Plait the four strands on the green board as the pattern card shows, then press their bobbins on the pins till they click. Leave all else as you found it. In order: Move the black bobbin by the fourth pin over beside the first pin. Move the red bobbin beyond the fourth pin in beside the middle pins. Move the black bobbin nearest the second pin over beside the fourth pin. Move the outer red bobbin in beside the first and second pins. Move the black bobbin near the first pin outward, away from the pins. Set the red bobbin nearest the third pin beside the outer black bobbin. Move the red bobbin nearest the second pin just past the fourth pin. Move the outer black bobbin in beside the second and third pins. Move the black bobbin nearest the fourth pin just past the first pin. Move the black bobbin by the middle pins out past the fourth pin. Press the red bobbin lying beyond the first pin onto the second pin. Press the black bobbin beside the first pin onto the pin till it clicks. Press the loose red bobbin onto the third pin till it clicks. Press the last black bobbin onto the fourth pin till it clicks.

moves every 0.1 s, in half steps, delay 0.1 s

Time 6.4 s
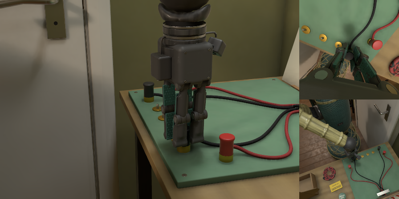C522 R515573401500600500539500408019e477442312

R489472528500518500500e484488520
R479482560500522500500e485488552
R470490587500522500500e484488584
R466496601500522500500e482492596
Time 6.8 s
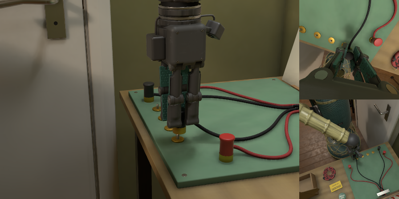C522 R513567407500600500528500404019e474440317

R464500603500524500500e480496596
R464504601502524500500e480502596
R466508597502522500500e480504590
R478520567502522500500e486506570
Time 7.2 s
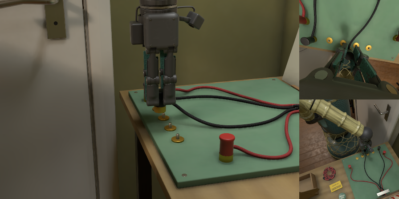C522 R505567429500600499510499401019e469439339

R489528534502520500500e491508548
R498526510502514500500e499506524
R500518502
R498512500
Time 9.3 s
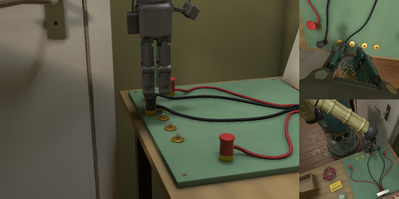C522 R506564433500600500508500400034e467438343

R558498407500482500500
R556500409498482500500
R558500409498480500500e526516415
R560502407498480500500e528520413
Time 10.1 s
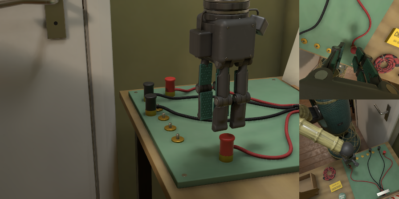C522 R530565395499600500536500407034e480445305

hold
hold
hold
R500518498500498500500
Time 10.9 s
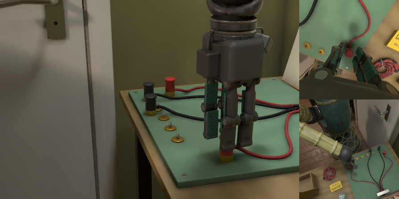C522 R531572392499600500539500408034e482447304

R500510500e506504500
R500504500e500502500
Re498500500
hold
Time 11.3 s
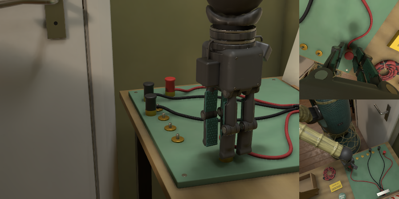C522 R531574392499600500539500408034e484448305

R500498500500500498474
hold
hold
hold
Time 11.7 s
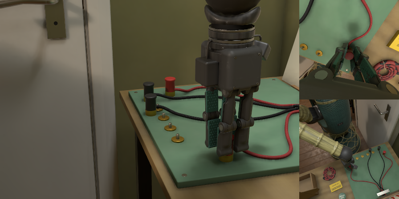C522 R531574392500600500539500408019e483448305

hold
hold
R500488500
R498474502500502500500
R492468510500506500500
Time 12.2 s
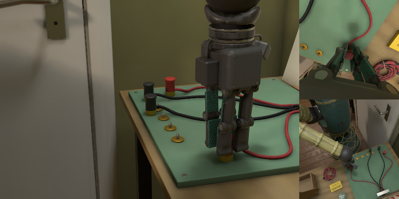C522 R531573392500600500539500408019e483447305

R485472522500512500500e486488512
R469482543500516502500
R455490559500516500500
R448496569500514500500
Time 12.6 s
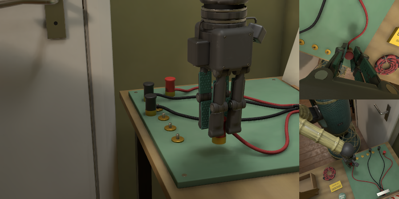C522 R527567397500600500532500405021e479444308

R448498569500514500500e481484562
R452500567500516500500e483488560
R452502567502516500500
R450504569502514500500
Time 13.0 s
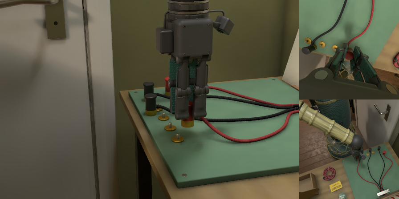C522 R516567412500600499520499402019e474440323

R451508565500514500500
R465520545500516502500
R481528524502514502500
R494526508502508500500
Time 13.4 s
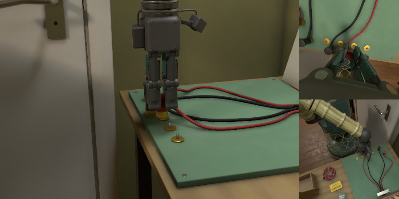C522 R506569426500600499509499400019e469438337

R498518502
R498510500
R500506498500500500515e508504496
hold
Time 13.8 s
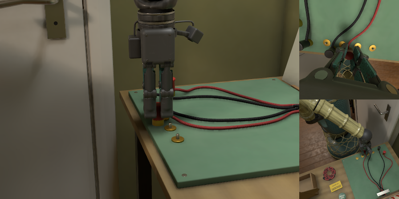C522 R505574427500600500505500400019e469439341

hold
R500498502
hold
hold
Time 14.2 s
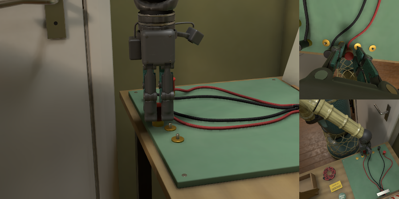C522 R506574427500600500505500400034e470440340

hold
R500480500
R500462500
R498456504500498500500
R494462514500496500500
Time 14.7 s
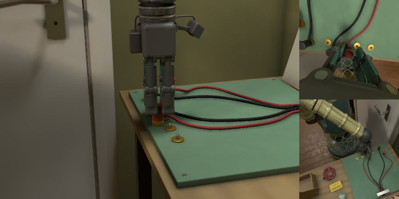C522 R506571427500600500505500400034e469438338

R485478550500494500500
R476494581500494500500e503512556
R481502562
hold
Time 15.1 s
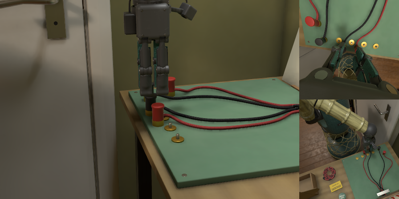C522 R503564437500600500509500400034e468439344

hold
hold
R502520502
R502538498
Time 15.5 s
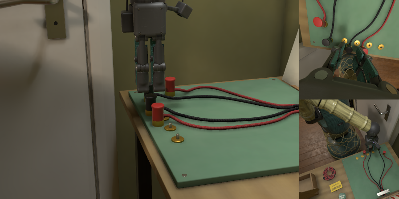C522 R502564439500600500509500400034e468439345

R502540498
R500532500
R498522500
R500512498
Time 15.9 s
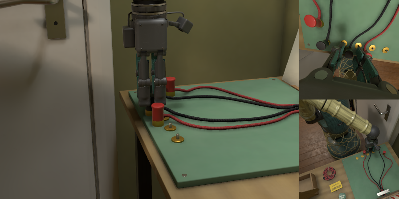C522 R502572439500600500509500400034e470441349

hold
R500500500
R500498502500500500474
hold
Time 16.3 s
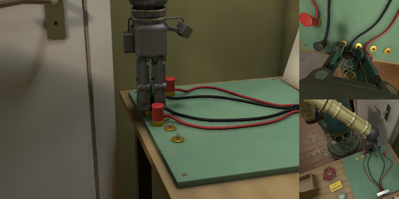C522 R502574439500600500509500400034e470441350

R500500500
hold
hold
hold
R500488500
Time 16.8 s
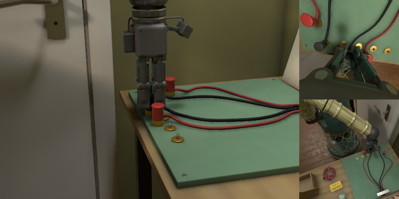C522 R502574439500600500509500400019e470441350

R500476498
R510470494500496500500
R524472489500490500500
R547480475500488500500e531510459
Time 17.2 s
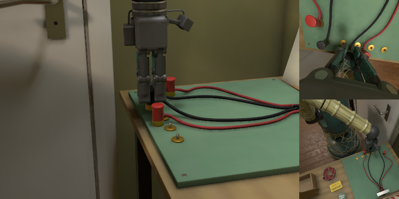C522 R503570438500600500510500401019e469440347

R563490459500488500500
R551496437500490500500
R522498423500490500500
R484500422500488500500e494488432
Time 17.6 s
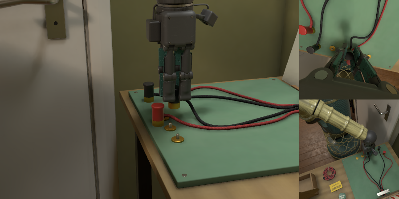C522 R514567429499600500519501402019e476442336

R462508429498488500500e487486440
R465520451498488500500e491494466
R479528476498490500500e504502488
R492528492498494500500
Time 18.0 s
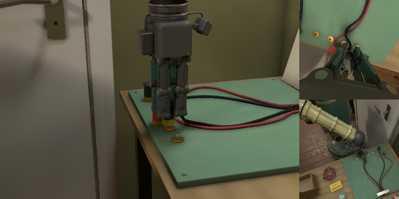C522 R509569415500600501528501404019e474440324

R498520498
R500510500
R500504500500500500514
hold
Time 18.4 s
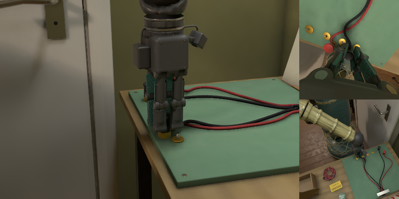C522 R508574413500600500530500405019e475441325

hold
hold
hold
hold
R500480502
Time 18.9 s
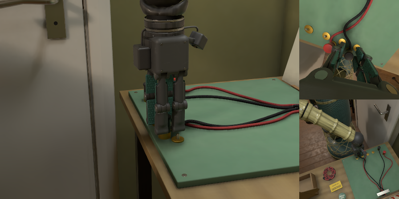C522 R508574413500600500530500405034e475441325

R500462502
R498456504500502500500
R498462514500504500500
R505474550500506500500e499502530
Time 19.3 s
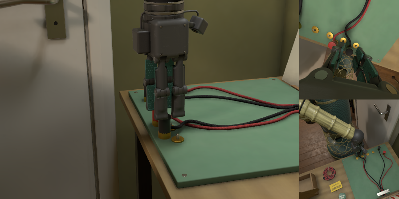C522 R508567414500600500530500405033e473439323

R508484586500506500500e511510564
R510496602500506500500e514516584
R508500604500506500500e512518588
R508500602502506500500e510522586
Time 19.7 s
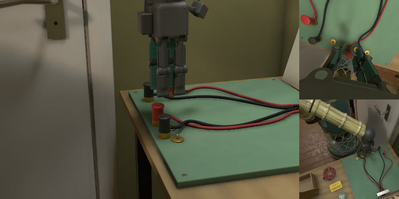C522 R510563432500600500525500403033e474441334

R508500604502506500500e508526584
R508502602500506500500e506530584
R508504598500504498500e506530582
R506506580502504498500e503526566
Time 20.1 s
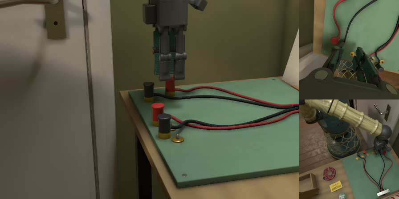C522 R512563454499600499521499402033e476446354

R505506558502506500500
R503504528502504500500
hold
R500500498
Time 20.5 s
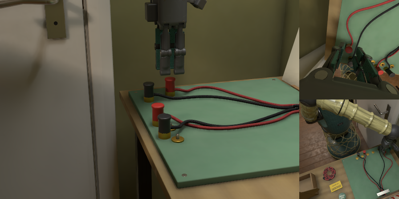C522 R513565465500600500518500402034e476451365

hold
R500504500
R500520502
R502536502
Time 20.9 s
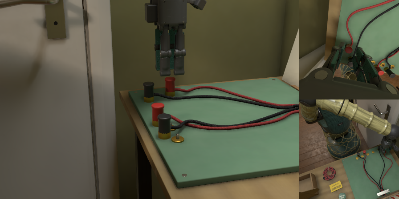C522 R513565465500600500518500402033e476451365

R502540502
R500532502
R500520500
R500510500
